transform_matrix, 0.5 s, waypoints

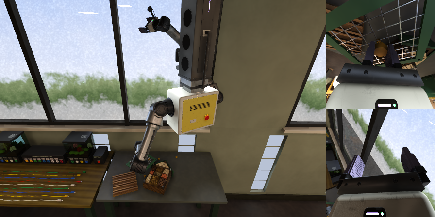R 400 175 1212, 90 44 -1, 36 -72 59, 94. L 222 330 141, 1 0 -100, -3 -100 0, 29. Base. Camera -836 609 1189, 81 -38 -44, -42 -91 0
right matrix: -0.253 0.364 0.896 0.400 0.536 -0.718 0.444 0.175 0.805 0.593 -0.013 1.212; gripper: 0.094
left matrix: 1.000 -0.029 0.007 0.222 -0.029 -1.000 0.003 0.330 0.007 -0.003 -1.000 0.141; gripper: 0.029
base: 0.000 0.000 0.000

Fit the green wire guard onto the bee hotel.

right matrix: -0.253 0.364 0.896 0.400 0.536 -0.718 0.443 0.175 0.805 0.593 -0.013 1.212
left matrix: 0.979 0.206 0.005 0.095 0.206 -0.979 -0.005 0.257 0.004 0.006 -1.000 0.150; gripper: 0.000
